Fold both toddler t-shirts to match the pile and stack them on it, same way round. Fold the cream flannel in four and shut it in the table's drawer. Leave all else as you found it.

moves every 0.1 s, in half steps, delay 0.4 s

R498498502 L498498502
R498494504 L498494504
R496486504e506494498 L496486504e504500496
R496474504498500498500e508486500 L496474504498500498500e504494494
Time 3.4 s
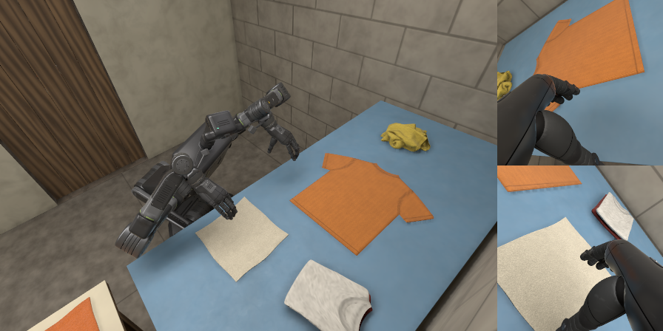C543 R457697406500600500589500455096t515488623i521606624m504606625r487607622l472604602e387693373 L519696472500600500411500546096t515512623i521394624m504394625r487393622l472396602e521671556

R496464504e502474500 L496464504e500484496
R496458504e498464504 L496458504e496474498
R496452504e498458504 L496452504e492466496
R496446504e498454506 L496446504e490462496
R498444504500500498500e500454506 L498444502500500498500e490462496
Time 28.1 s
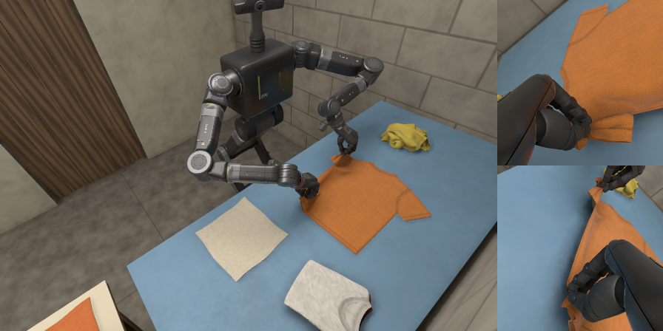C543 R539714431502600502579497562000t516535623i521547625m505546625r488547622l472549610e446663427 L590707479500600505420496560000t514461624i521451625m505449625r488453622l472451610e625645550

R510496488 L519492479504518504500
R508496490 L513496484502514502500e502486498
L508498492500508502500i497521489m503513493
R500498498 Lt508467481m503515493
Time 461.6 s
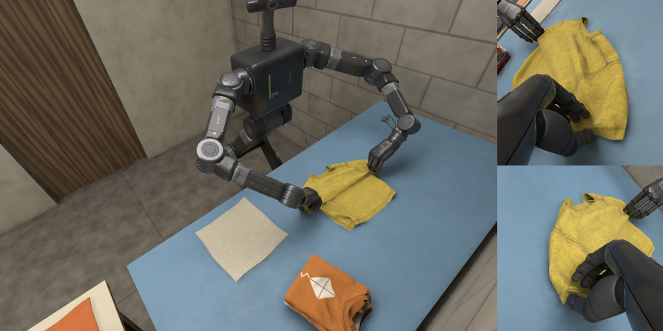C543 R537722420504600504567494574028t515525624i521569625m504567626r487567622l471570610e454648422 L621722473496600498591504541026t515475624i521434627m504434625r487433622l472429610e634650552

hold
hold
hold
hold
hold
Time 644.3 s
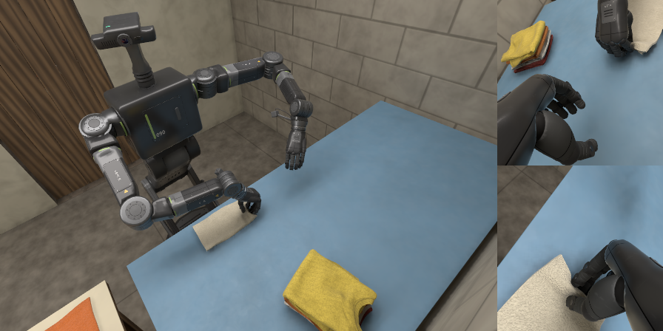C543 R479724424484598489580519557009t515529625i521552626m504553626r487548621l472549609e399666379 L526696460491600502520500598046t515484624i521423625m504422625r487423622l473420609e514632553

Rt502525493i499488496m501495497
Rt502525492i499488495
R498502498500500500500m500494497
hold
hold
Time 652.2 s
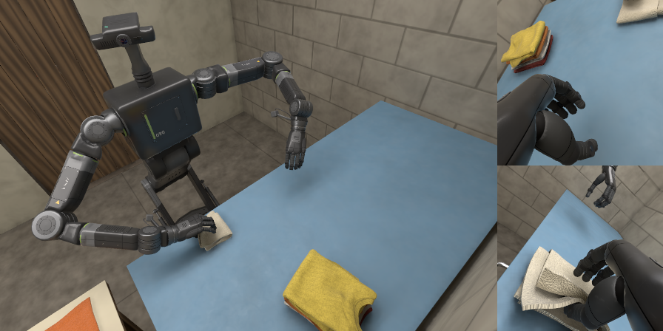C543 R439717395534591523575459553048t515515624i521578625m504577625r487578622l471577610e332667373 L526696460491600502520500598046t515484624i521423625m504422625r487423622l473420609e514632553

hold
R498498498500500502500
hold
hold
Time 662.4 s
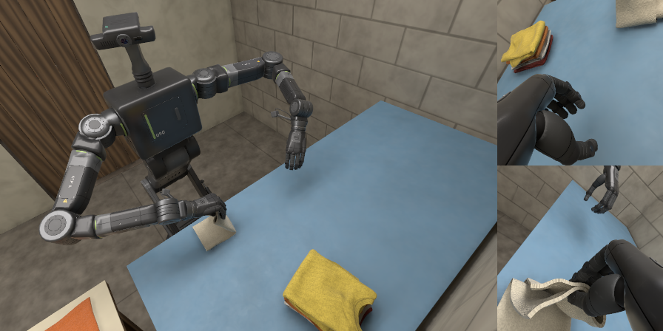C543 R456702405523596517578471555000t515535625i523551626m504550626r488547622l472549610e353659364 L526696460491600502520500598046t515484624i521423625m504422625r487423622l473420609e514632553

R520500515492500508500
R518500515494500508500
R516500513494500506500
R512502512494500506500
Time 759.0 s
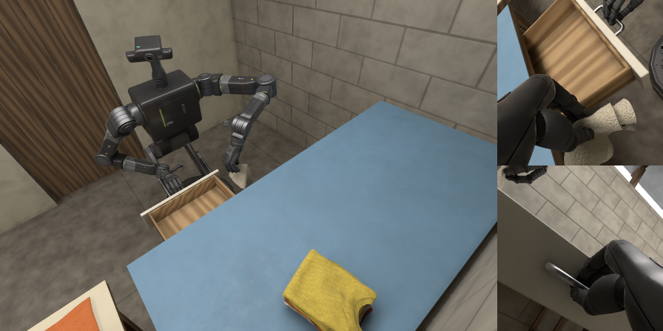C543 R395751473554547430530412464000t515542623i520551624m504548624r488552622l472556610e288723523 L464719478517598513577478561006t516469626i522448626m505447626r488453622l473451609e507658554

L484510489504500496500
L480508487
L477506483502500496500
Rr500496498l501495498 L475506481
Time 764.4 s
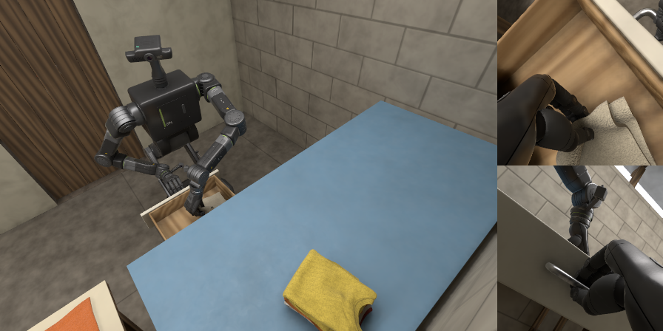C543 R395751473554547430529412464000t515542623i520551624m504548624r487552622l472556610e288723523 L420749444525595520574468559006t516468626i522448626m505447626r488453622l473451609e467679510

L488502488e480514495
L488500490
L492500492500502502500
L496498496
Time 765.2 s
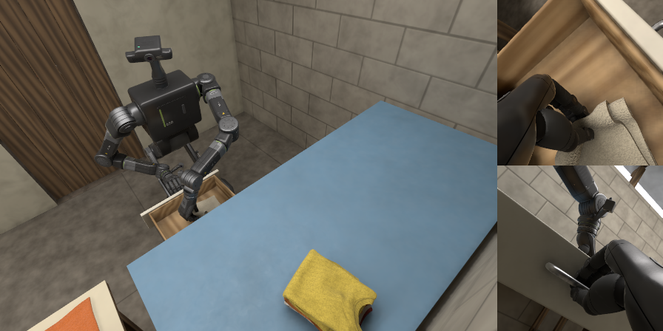C543 R395751473554547430529412464000t514542623i520551624m504548624r487552622l472556610e288723523 L414751438525595519575469558006t516468626i522448626m505447626r488453622l473451609e460684507

L496498498498500502500t500503498i499485501m499488499r499477502l497479502
L496498498498500502500t499517499i500476500m500478500r499469500l500471500
L496496498496500502500t500521499i499478499m501481499r500475499l501479499
L496496498496500504500i499483498m501484499r501488498l501489499
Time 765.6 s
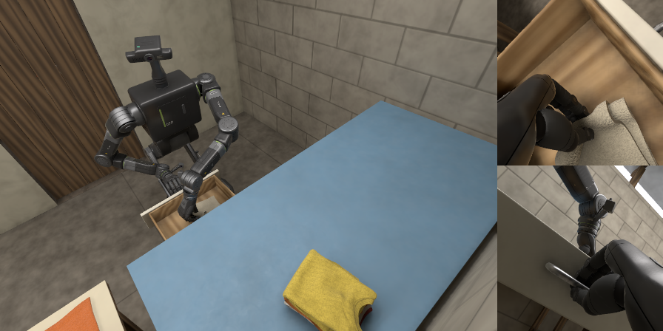C543 R395751473554547430529412464000t514542623i520551624m504548624r487552622l472556610e288723523 L414751438524595519575470559006t516468626i522447626m504447626r488451622l472449610e460684507

Rl500495499 L496498498t500506499i499493498r501496499l501493499
L496498498498500504500i500498499m500495500l501495499
L494496496r500499500
Rl501495498 L496496498498500502500
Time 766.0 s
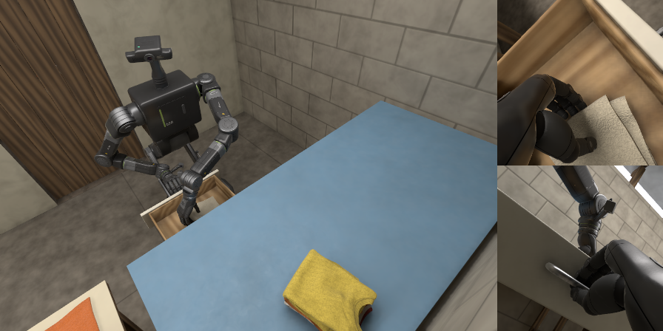C543 R395751473554547430529412464000t514542623i520551624m504548624r487552622l471556610e288723523 L413751437522596517576472559050t515487625i521421626m504422625r487420622l471422610e460685508

Rl502494498 L496498498498500502500
L498498498496500504500
Rl501495499 L496498496
L496498498498500502500
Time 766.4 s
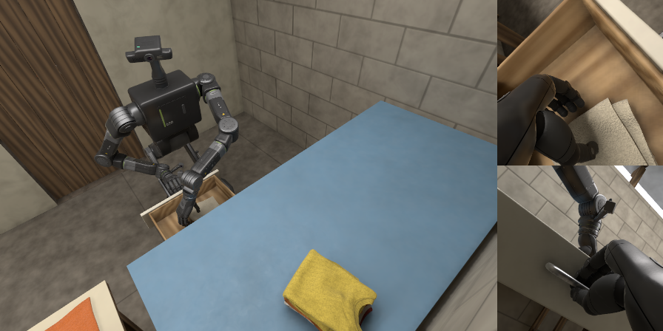C543 R395751473554547430529412464000t514542623i520551624m504548624r487552622l471556610e288723523 L412750437521597516576474560052t515487624i521420625m504419625r488420622l472417609e460685508

L494498498498500502500
Rl502494498 L496498498498500504500
L498498498498500504500
L498496498498498502500
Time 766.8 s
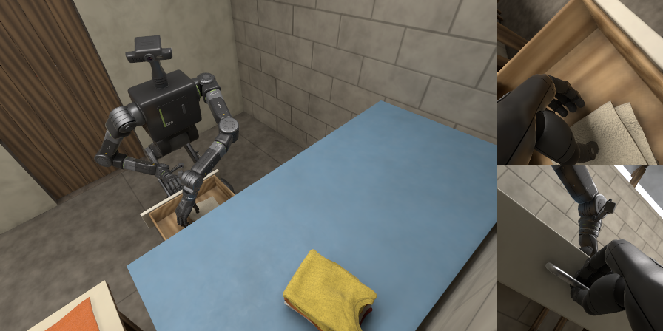C543 R395751473554547430530412464000t514542623i520551624m504548624r487552622l471556610e288723523 L411751436519597514576476560052t515487624i521420625m504419625r488419622l472417609e460686508

hold
L500496500498500500500
hold
hold
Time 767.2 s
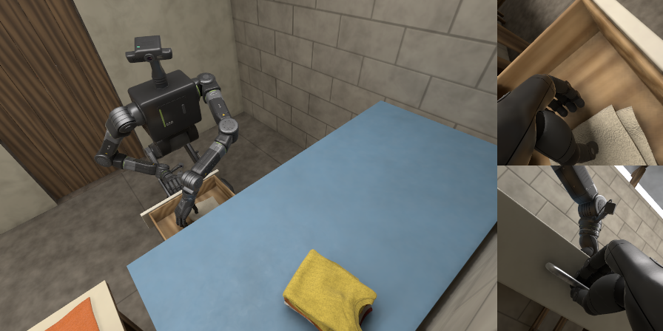C543 R395751473554547430530412464000t514542623i520551624m504548624r487552622l471556610e288723523 L410751435517598513577479561052t515487624i521420625m504419625r488419622l472417609e460686508

hold
L500490502500500502500
L498478502
L500468500498500502500
L500464500498500502500
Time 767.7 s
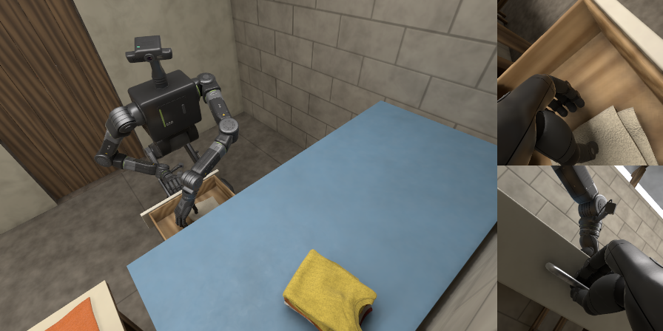C543 R395751473554547430530412464000t514542623i520551624m504548624r487552622l471556610e288723523 L410750435517598512577479561052t515487624i521420625m504419625r488419622l472417609e460686508

L502464502498500504500
L502460504498500504500
L508456506496500504500
L514454510496500504500e528476509
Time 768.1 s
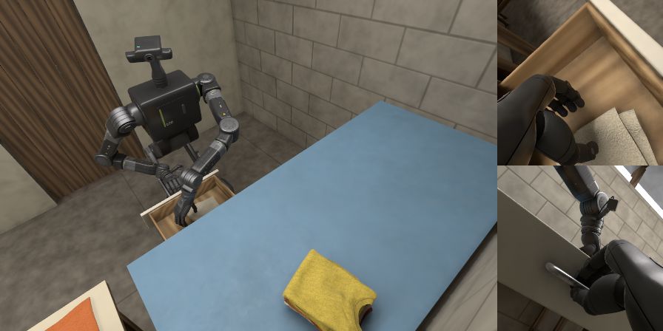C543 R395751473554547430530412464000t514542623i520551624m504548624r487552622l471556610e288723523 L410746435516598512577481561052t515487624i521420625m504419625r488419622l472417609e462684508

L522454515498500504500
L529452519498500504500
L535454525496500504500
L539454527496500504500
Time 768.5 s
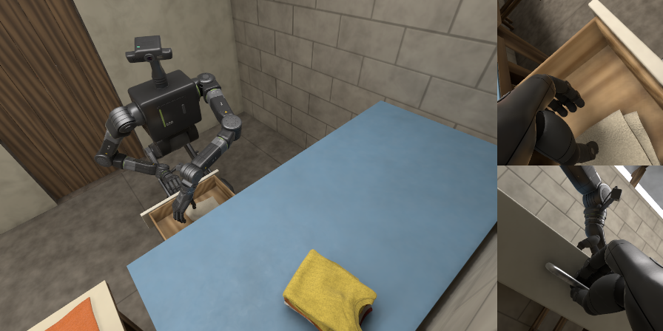C543 R395751473554547430530412464000t514542623i520551624m504548624r487552622l471556610e288723523 L410738435513599510577484561052t515487624i521420625m504419625r488419622l472417609e466681509

L541458529498500506500
L541464529498502506500
L543470529496502506500
L543472527496500506500
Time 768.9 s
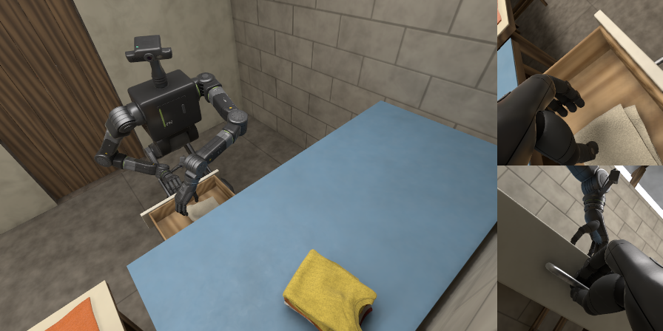C543 R395751473554547430530412464000t514542623i520551624m504548624r487552622l471556610e288723523 L416730439510599507578487562052t515487624i521420625m504419625r488419622l472417609e475677514

L545472529496500506500e543492539
L545474531496500506500
L545476531496500506500
L545478531496500506500
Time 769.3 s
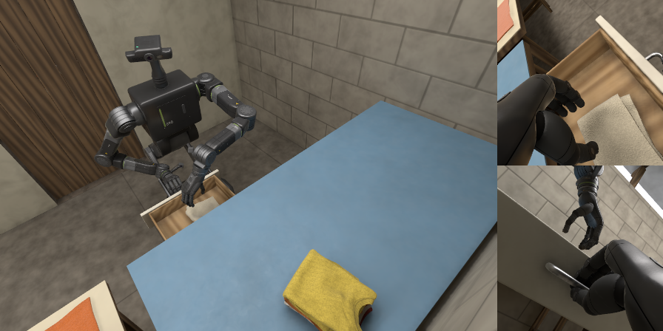C543 R395751473554547430530412464000t514542623i520551624m504548624r487552622l471556610e288723523 L424723444506600505579492561052t515487624i521420625m504419625r488419622l472417609e484677521

L547480531496500506500
L547482531496500506500
L545486531496500506500
L543486529496500504500
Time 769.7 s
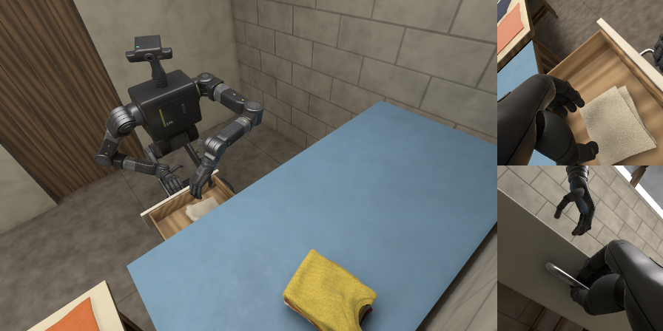C543 R395751473554547430530412464000t514542623i520551624m504548624r487552622l471556610e288723523 L433718450502600502579497562052t515487624i521420625m504419625r488419622l472417609e492676529

L543490529496500504500e525498543
L541492527496500504500
Rt503525488 L537494525498500504500
L535496523498500504500
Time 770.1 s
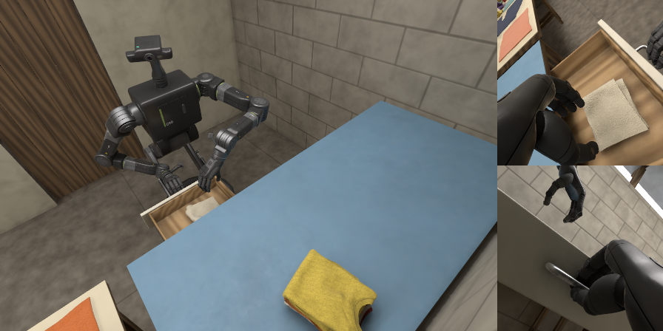C543 R395751473554547430530412464000t514542623i520551624m504548624r487552622l471556610e288723523 L441715455498600499579502562052t515487624i521420625m504419625r488419622l472417609e498677538

Rl503494498 L531496519
L525498517498500502500
L514498510
Rl502495498
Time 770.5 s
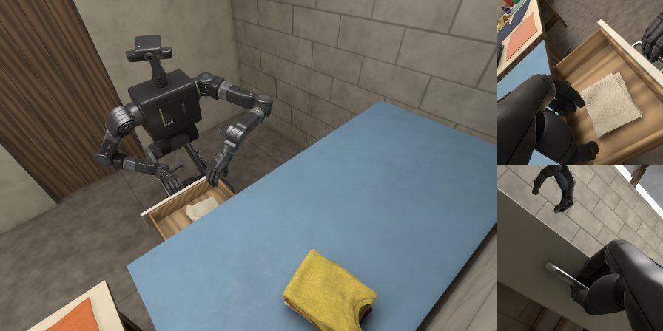C543 R395751473554547430530412464000t514542623i520551624m504548624r487552622l471556610e288723523 L449714460495600497579506561052t515487624i521420625m504419625r488419622l472417609e502677546

hold
L500498502
hold
Rl502496499 L496498498t500504500i500495500m500496500r500495500l500495500
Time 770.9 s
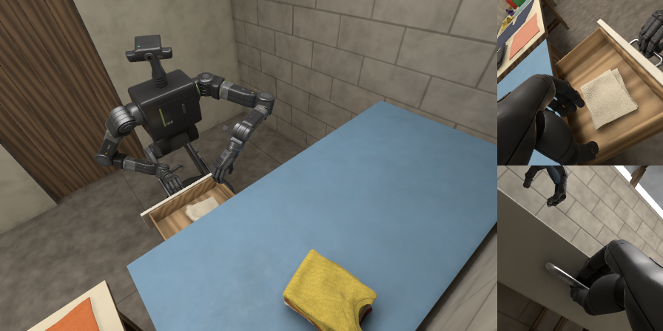C543 R395751473554547430530412464000t514542623i520551624m504548624r487552622l471556610e288723523 L453713463494600495579507561052t515487624i521420625m504419625r488419622l472417609e503678549

L486498488502500498500
L473500481
L465500477502502496500
L461502475504502496500
L459504471504502494500
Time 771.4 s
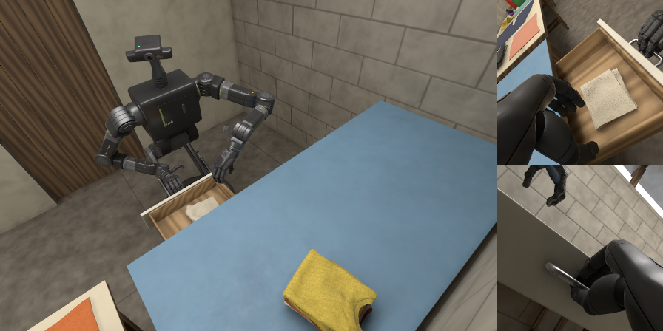C543 R395751473554547430529412464000t514542623i520551624m504548624r487552622l472556610e288723523 L453713462494600496579507562056t515489624i521418625m504417625r487417622l472414609e503678548

L455506469504500494500e474488451
L453508467504500494500e472488449
L453510467504502494500e468490449
L451514468504502494500
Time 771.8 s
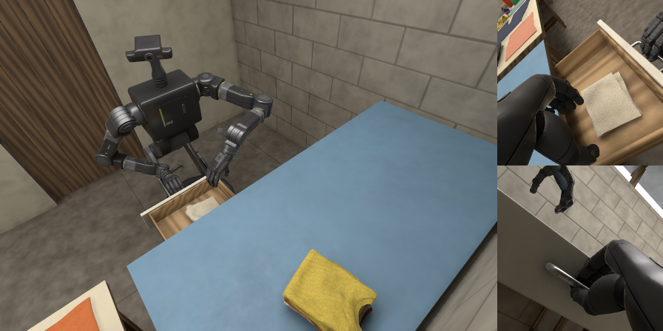C543 R395751473554547430529412464000t514542623i520551624m504548624r487552622l472556610e288723523 L446714458497600498579504561060t515491624i521415625m504416625r488415622l472412609e499677540

Rt503524489l501495498 L453514467504502492500
L453518467506502492500
L453520467506502492500
Rl502496499 L453520469504502494500
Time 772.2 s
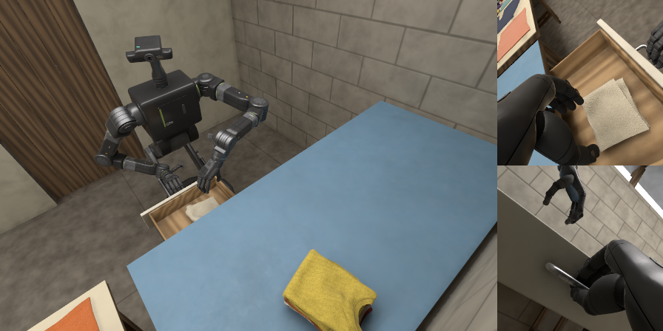C543 R395751473554547430529412464000t514542623i520551624m504548624r487552622l472556610e288723523 L437716451501600502580498560060t515491624i521415625m504416625r488415622l472412609e493675529

L457524471504502492500
L457530473506502492500
L457538473506502490500
L459546475506502490500
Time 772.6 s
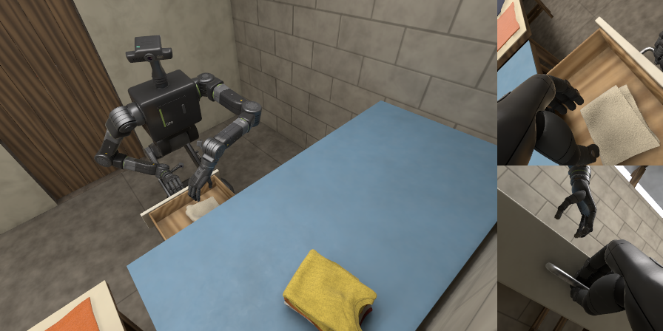C543 R395751473554547430529412464000t514542623i520551624m504548624r487552622l471556610e288723523 L428720445507600506580491559060t515491624i521415625m504416625r488415622l472412609e483675520

L465550477506504490500e443506468
L471552483506504492500
L482548489506502492500
Rl501496499 L490546492504500494500
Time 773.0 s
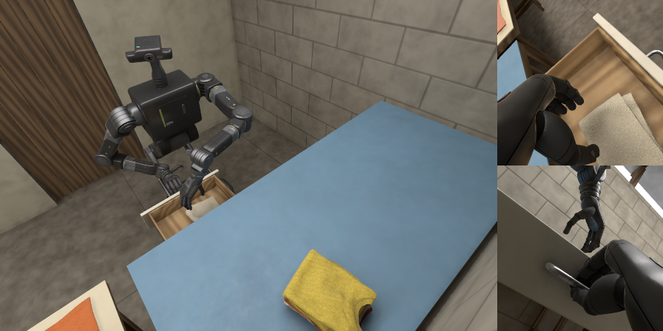C543 R395751473554547430529412464000t514542623i520551624m504548624r487552622l472556610e288723523 L419727439513599510580484557060t515491624i521415625m504416625r488415622l472412609e472677512

L494542496502500496500
L496540498500502498500
L498536500500500498500
L500532500500500498500
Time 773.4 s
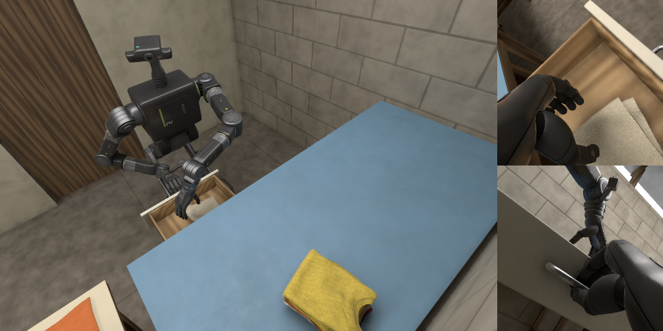C543 R395751473554547430529412464000t514542623i520551624m504548624r487552622l472556610e288723523 L414737436519597514580476555060t515491624i521415625m504416625r488415622l472412609e463679507

L500522502
L500510502
hold
hold
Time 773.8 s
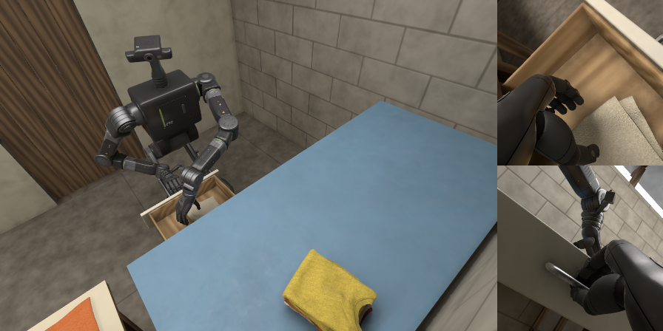C543 R395751473554547430529412464000t514542623i520551624m504548624r487552622l471556610e288723523 L413745435521597515580475554060t515491624i521415625m504416625r488415622l472412609e460683507

hold
L502500502
L502504502
L502506502
L500508500
L500508500
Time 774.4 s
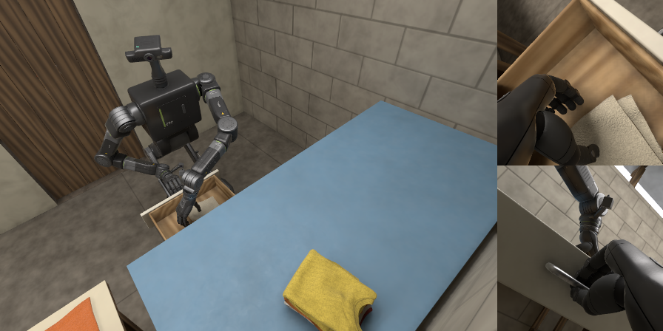C543 R395751473554547430529412464000t514542623i520551624m504548624r487552622l471556610e288723523 L413748435521597515580474554060t515491624i521415625m504416625r488415622l472412609e459684507

L500510502
L500510502
L500510502
L500508500
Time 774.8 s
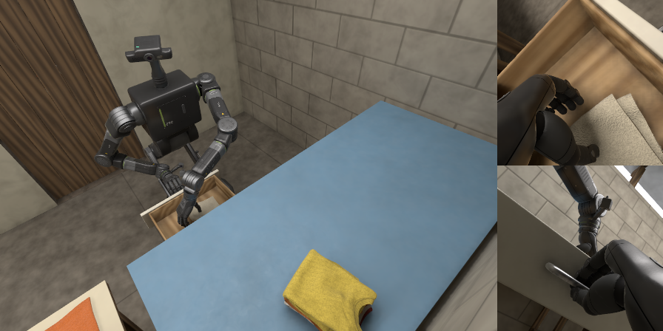C543 R395751473554547430529412464000t514542623i520551624m504548624r487552622l471556610e288723523 L413749435521597515580474554060t515491624i521415625m504416625r488415622l472412609e459685507

L502508500
L502506502
R500498502500500500500 L500498502
hold
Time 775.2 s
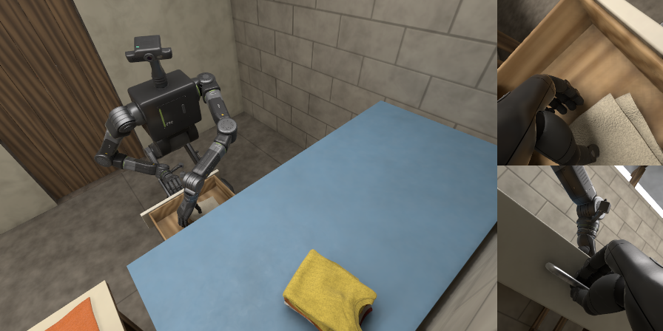C543 R395751473554547430529412464000t514542623i520551624m504548624r487552622l471556610e288723523 L413751435521597515580474554060t515491624i521415625m504416625r488415622l472412609e458686507

Li500499501
Rl501495499
L502498502
Li501499500
Rl501495498
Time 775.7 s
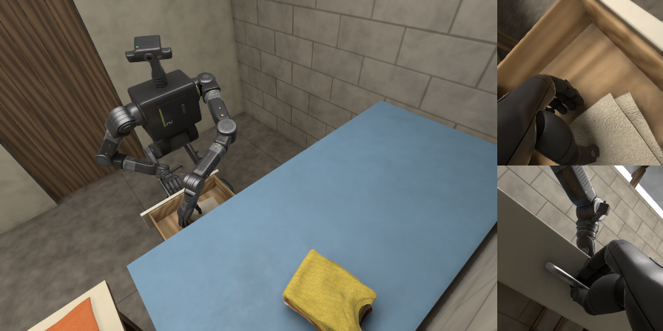C543 R395751473554547430530412464000t514542623i520551624m504548624r487552622l471556610e288723523 L413752435521597515580474554060t515491624i521416625m504416625r488415622l472412609e458686507

L502500502498500500500i501499500
L502500502496502504500
L502502504494502506500
L504502504494500508500
L504502504494500508500i500499500
L502502504494500508500
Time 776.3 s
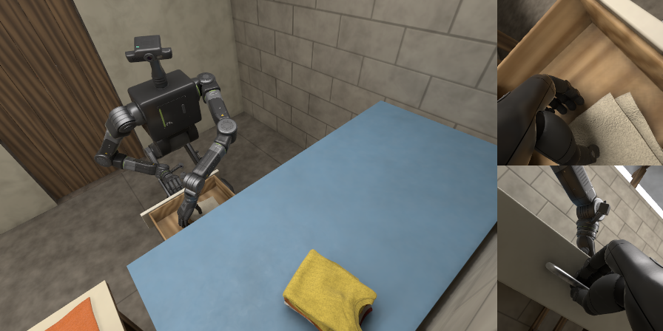C543 R395751473554547430530412464000t514542623i520551624m504548624r487552622l471556610e288723523 L413752435521597514580475554060t515491624i521415626m504416625r488415622l472412609e459687508

L502500504496500506500
hold
Lt500501501
Rl502495499
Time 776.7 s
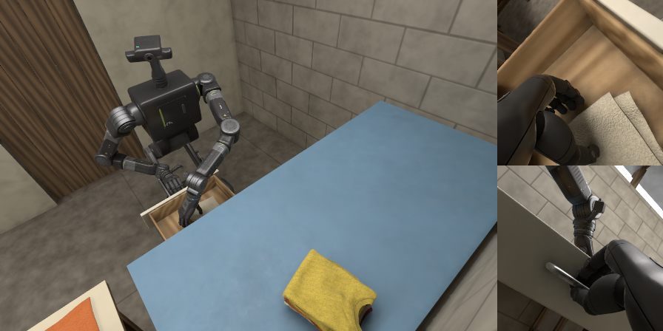C543 R395751473554547430530412464000t514542623i520551624m504548624r487552622l471556610e288723523 L414753435515598509582483555060t515491624i521415626m504416625r488415622l472412609e462689510

Li500501500
Lt500496500i500503500m500504500r500504500l500504500
L502498502502500498500t500497500i500504500m500505501r500505500l500505500
L504498502i500504499m500505500r500505500l500505500
L504498504502500496500t500497500i500505500m500505500r500505500l500505500
L506498504502500496500i500505500m500505500r500505500l500505500
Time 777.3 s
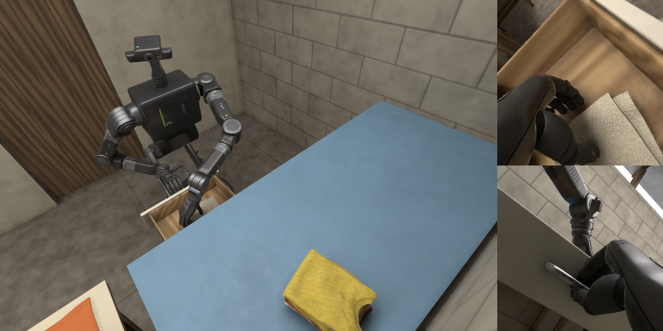C543 R395751473554547430530412464000t514542623i520551624m504548624r487552622l471556610e288723523 L414753436514599509582484555061t515491625i521415626m504416625r488415622l472413609e463689511

L504498504502500496500t500497499i500505500m500505500r500505500l500505500
L504498504502500496500t500496500i500505500m500505500r500505500l500505500
L504498504502500496500t500496500i500505500m500505500r500505500l500505500
L504498504504500496500t500495500i500505500m500505500r500505500l500505500
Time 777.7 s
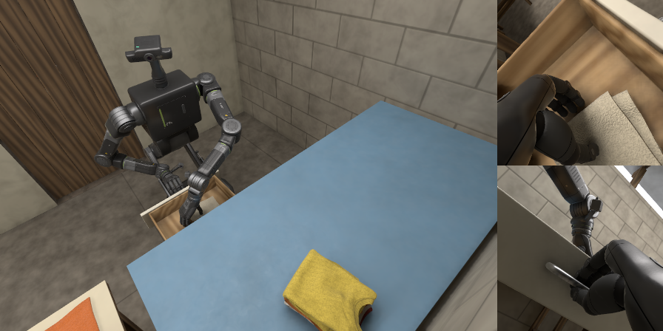C543 R395751473554547430530412464000t514542623i520551624m504548624r487552622l471556610e288723523 L414753436516598510581481555051t515488625i521420625m504422625r488421622l472420609e463688510

L506498504504500496500t500495500i500505500m500505500r500505500l501505500
L506498504t500495500i500505500m500505500r500505500l501505500
L506498504502500496500t500495500i500505500m500505500r500505500l500505500
L504498504504500496500t500494500i500505500m500505500r500505500l500505500
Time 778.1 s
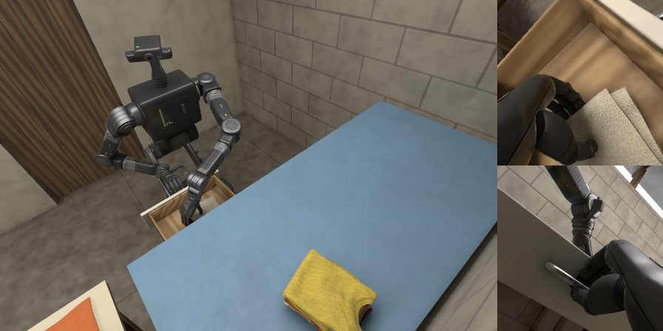C543 R395751473554547430530412464000t514542623i520551624m504548624r487552622l471556610e288723523 L415752437519598512581478554041t515483625i521427625m504429625r488428622l472426609e462688510

L504498504504500496500t500494500i500505500m500505500r500505500l500505500
L504498504502500496500t500494500i500505500m500505500r500505500l500505500
L506498504502500496500t500494500i500505500m500505500r500505500l500505500
L506496506502500496500t500493500i500506500m500506500r500505500l500505500
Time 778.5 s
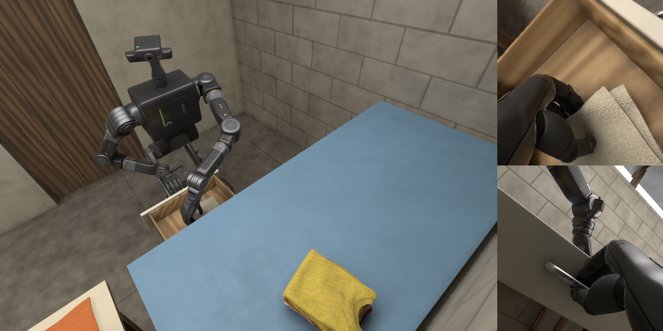C543 R395751473554547430530412464000t514542623i520551624m504548624r487552622l471556610e288723523 L416752437521597514580475554029t515478625i521433625m504435625r488434622l472433609e461687509

L506496504504500496500t500493500i500506500m500506500r500505500l500506500
L506498504504500496500t500492499i500507499m500506499r500505500l500506500
L504498504502500496500t500491499i500507499m500507499r500505500l500506500
L504498506502500496500t500495499i500507499m500507499r500505500l500506500
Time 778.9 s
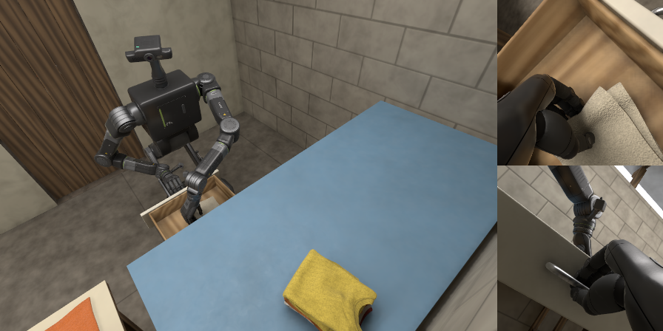C543 R395751473554547430530412464000t514542623i520551624m504548624r487552622l471556610e288723523 L417752438524596516579471553019t515473625i521438626m504440626r488440622l472439609e461686509

L504498504502500496500i499507500m500507499r500505500l500506500
L504500504502500496500i499508499m500502499r500506500
Li499508498
Lt501487497i500506498m500504498
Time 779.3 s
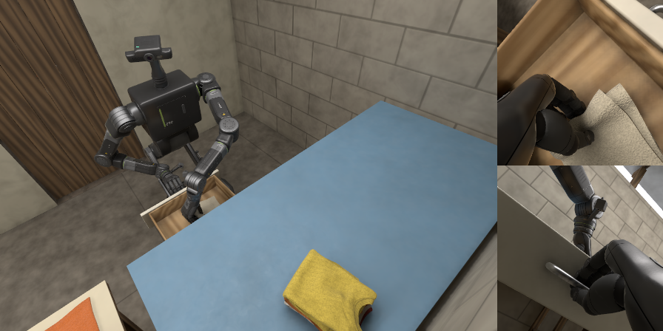C543 R395751473554547430530412464000t514542623i520551624m504548624r487552622l471556610e288723523 L418752438527595518579468553012t515471626i522443626m504445627r488446622l472446610e461685508

Lt502480495i499508497m500507497
Lt502474492i499511495m500508496
Lt502474492
hold
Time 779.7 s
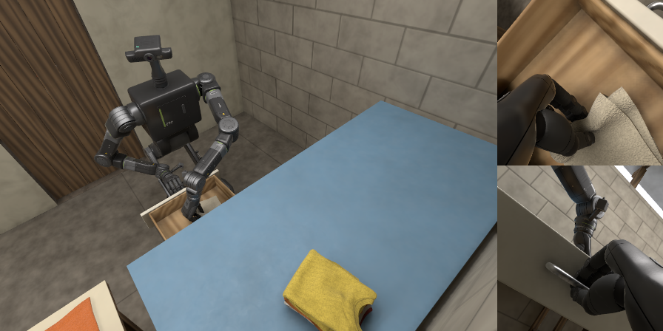C543 R395751473554547430530412464000t514542623i520551624m504548624r487552622l471556610e288723523 L419752439529594519578466553011t515473626i521447626m504446626r487453622l472451609e460685508

hold
Rl502494498
Lm501508497
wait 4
L500490502
L500482500500498502500
L500474500
L500468500
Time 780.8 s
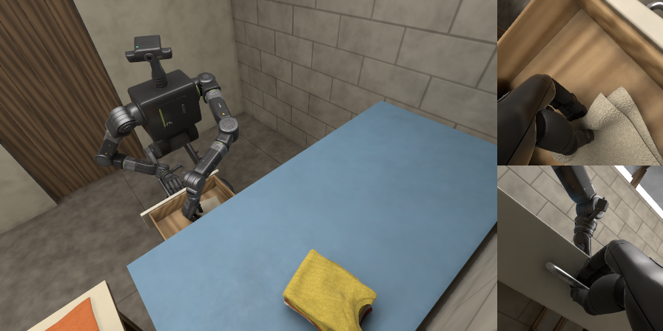C543 R395751473554547430530412464000t514542623i520551624m504548624r487552622l471556610e288723523 L419752439529594519578466553008t515470625i522447626m504447627r487453622l472451609e460685508

L498462502498500502500
L500460502498500504500
L502460504498500504500e516478502
L504460506
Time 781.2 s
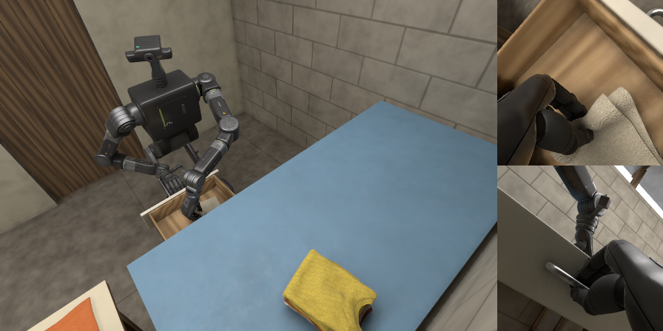C543 R395751473554547430530412464000t514542623i520551624m504548624r487552622l471556610e288723523 L418748439528594519578466553007t515470625i522447626m504447627r487453622l472451609e461683508

L504460510498498502500
L508462512498498504500
L514462516
L517464517500500504500
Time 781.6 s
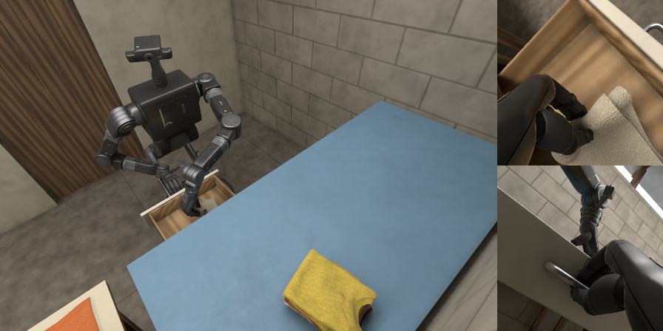C543 R395751473554547430530412464000t514542623i520551624m504548624r487552622l471556610e288723523 L418740439526595518578469554007t515469625i522447626m504447627r487453622l472451609e464679508

L517468519
L517472517498498502500
L515476518498498502500
L514482516
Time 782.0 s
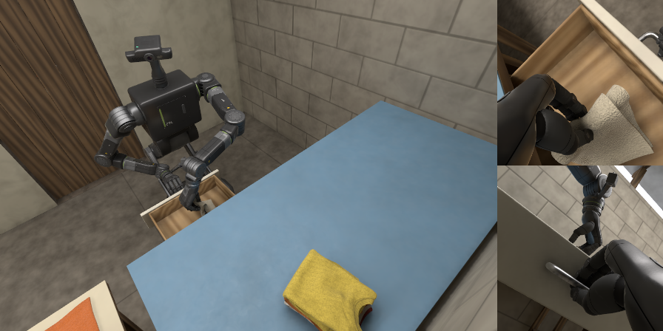C543 R395751473554547430530412464000t514542623i520551624m504548624r487552622l471556610e288723523 L421733442524596517579471555007t515469625i522447626m504447627r487453622l472451609e470676510

L508488510
hold
hold
hold
